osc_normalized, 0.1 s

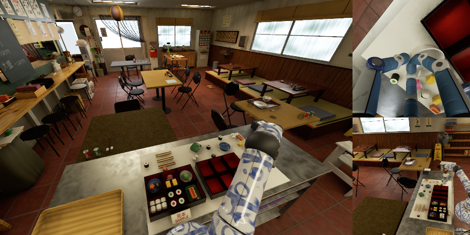R 337 -525 924, -10 -4 -99, 95 30 -11, 0, tips 0 -12 145, 6 3 146, -5 3 146. Base. Camera 24 122 1598, 79 -27 -55, -32 -95 0

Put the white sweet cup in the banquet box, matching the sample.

[0.095, 0.104, 0.014, 0.008, -0.002, -0.241, 1.00, 0.000, 0.000, 0.000, 0.000, 0.000, 0.000, 0.000, 0.000, 0.000, 0.000, 0.000, 0.000]
